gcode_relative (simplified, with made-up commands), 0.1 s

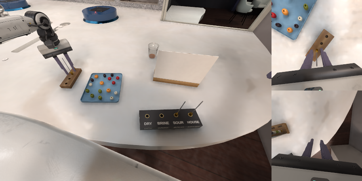R 599 -395 177, 0 0 -100, -24 -97 0, 30. L 457 564 49, 0 0 -100, -87 50 0, 32. Base. Head 20 51. Camera 142 26 443, 60 22 -77, 34 -94 0

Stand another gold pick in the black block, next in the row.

T2 G91 G1 X-0.1 Y-0.1 Z-0.6
